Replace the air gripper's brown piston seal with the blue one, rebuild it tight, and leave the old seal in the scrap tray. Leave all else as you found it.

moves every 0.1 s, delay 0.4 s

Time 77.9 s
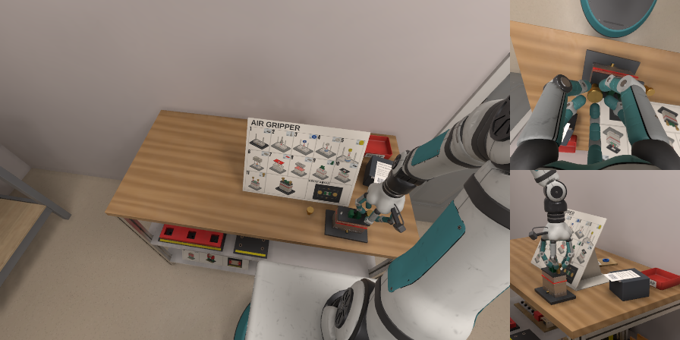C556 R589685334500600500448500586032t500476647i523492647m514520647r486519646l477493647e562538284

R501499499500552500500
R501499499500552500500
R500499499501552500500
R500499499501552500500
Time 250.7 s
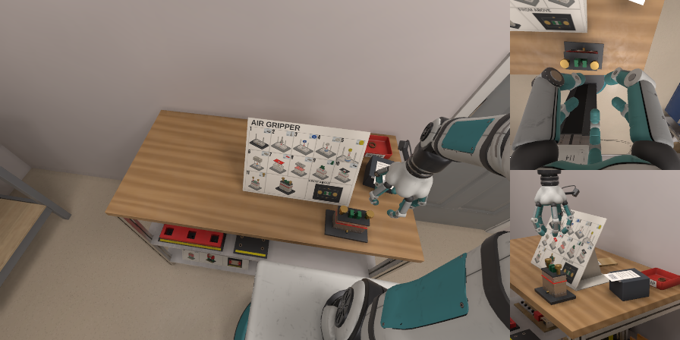C555 R588654330500600501546500411060t500462647i536488647m523531647r478531647l464489647e548531258

hold
hold
hold
hold
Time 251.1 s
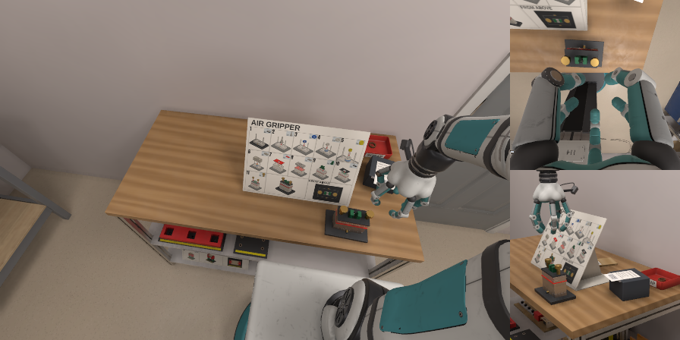C556 R588652329500600500546500411060t500462647i536488647m523531647r478531647l464489647e547531256

hold
hold
hold
hold
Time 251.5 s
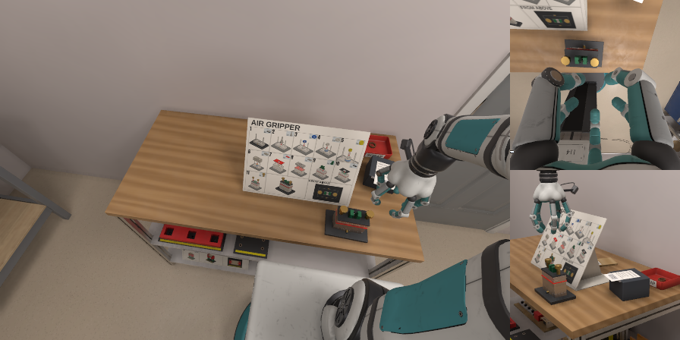C556 R588652329500600500546500411060t500462647i536488647m523531647r478531647l464489647e547531256

hold
hold
hold
hold
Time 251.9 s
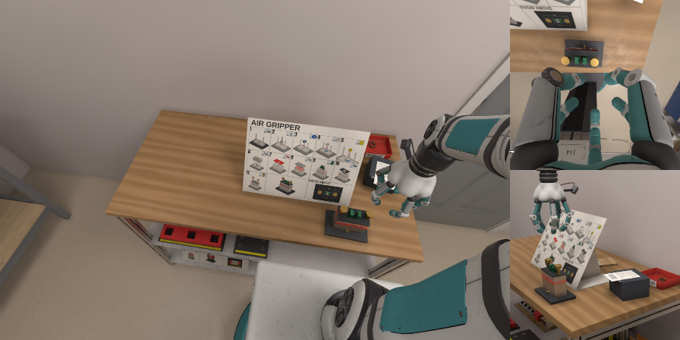C556 R588652329500600500546500411060t500462647i536488647m523531647r478531647l464489647e547531256

done
